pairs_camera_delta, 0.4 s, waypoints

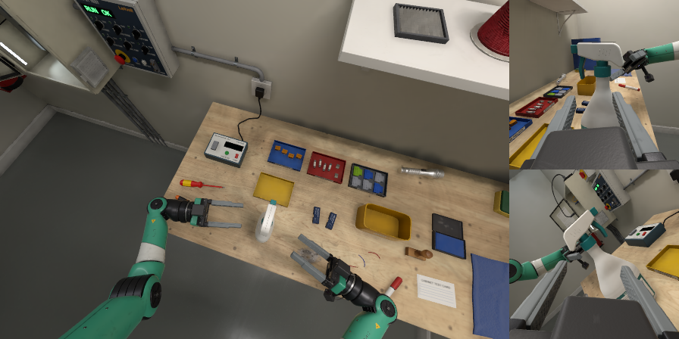R 128 223 563, -80 -56 22, 43 -27 86, 74. L -49 141 601, 100 7 -3, -7 91 -41, 50. Base. Camera 805, 0 -37 -93

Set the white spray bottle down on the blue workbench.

done
